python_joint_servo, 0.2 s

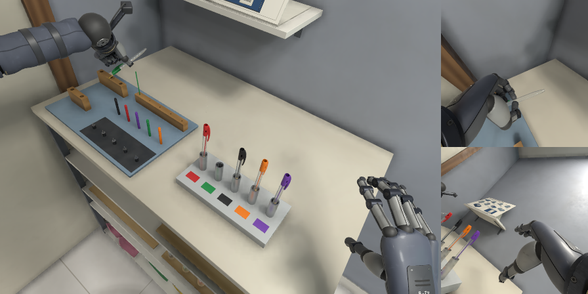R joints 11 61 -39 94 26 38 30, 542 -253 180, 68 60 -42, 31 29 91, 96, tips 15 -12 123, 21 106 124, 4 106 125, -13 107 122, -28 104 102. L joints 37 44 -31 71 15 -66 107, 666 498 99, 49 -13 -86, -16 -99 6, 0, tips 18 -36 107, 19 -53 108, 7 -44 64, -10 -42 58, -21 -41 52. Torso joints 816. Base. Camera 214 -182 553, 58 38 -72, 61 -79 8
right.servo_j([0.188, 1.057, -0.673, 1.634, 0.448, 0.662, 0.516])
right.gripper.move(0.096)
right.move_thumb(0.015, -0.012, 0.123)
right.move_index(0.021, 0.106, 0.124)
right.move_middle(0.004, 0.106, 0.125)
right.move_ring(-0.013, 0.107, 0.122)
right.move_little(-0.028, 0.104, 0.102)
left.servo_j([0.650, 0.764, -0.550, 1.232, 0.267, -1.159, 1.861])
left.gripper.move(0.000)
left.move_thumb(0.018, -0.036, 0.107)
left.move_index(0.019, -0.053, 0.108)
left.move_middle(0.007, -0.044, 0.064)
left.move_ring(-0.010, -0.042, 0.058)
left.move_little(-0.021, -0.041, 0.052)
torso.move(0.816)
base.move(0.000, 0.000, 0.000)

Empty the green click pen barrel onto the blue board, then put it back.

left.servo_j([0.736, 0.723, -0.603, 1.144, 0.272, -1.280, 1.749])
left.move_thumb(0.019, -0.040, 0.104)
left.move_index(0.020, -0.049, 0.105)
left.move_ring(-0.011, -0.042, 0.057)
